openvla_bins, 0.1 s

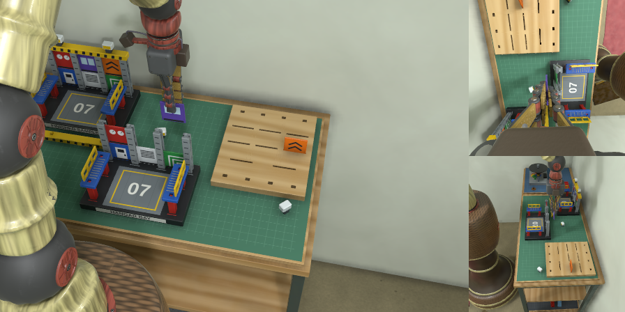R -140 -118 1243, 0 64 77, -20 75 -63, 3. Base. Camera 1094, 1 -65 -76

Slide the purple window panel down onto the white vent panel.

114 126 119 128 128 128 0 128 128 128
